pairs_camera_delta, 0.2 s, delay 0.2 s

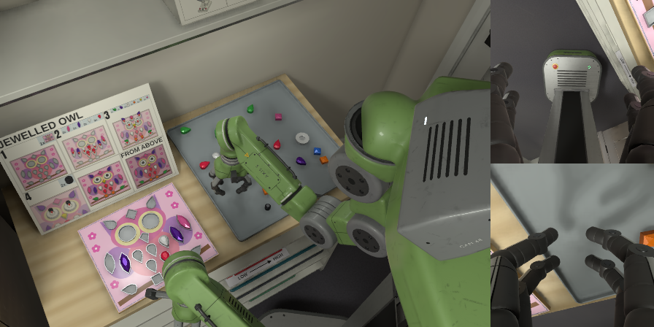R -45 64 1349, -6 55 83, 98 -10 14, 30, tips 18 -23 147, 18 23 147, -18 23 146, -18 -24 147. L -122 344 1067, -5 54 84, 11 -83 54, 126, tips 18 74 147, 18 -74 147, -18 -74 147, -18 74 147. Base. Camera 1224, 5 -54 -84

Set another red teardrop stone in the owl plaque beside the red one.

R: position x=+84 y=-75 z=+54 rotation rx=+0.4 ry=+1.6 rz=+1.6 grip=+1 index index_x=+0 index_y=+0 index_z=+0 middle middle_x=+0 middle_y=+0 middle_z=+0 ring ring_x=+0 ring_y=-1 ring_z=+0 | L: position x=+0 y=+0 z=+0 rotation rx=+0.0 ry=-0.1 rz=+0.0 | base forward=+0 left=+0 turn_left=+0.0
